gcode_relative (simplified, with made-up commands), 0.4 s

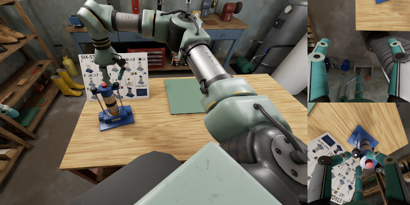R 574 -152 286, 0 0 -100, 16 99 0, 43, tips 0 -30 146, 26 15 146, -25 14 147. L 438 216 395, 0 0 -100, 0 -100 0, 142, tips 0 82 147, 71 -41 147, -71 -41 147. Base. Head -35 48. Camera 92 -44 639, 55 -38 -74, -57 -82 0

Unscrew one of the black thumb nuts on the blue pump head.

T1 G91 G1 X-0.2 Y-6.8 Z-12.8 A-0.1 B0.0 C-25.2 S29.8
T1 M100 (thumb) 0.0 5.2 0.0
T1 M100 (index) -4.7 -3.5 0.0
T1 M100 (middle) 4.7 -2.3 0.0
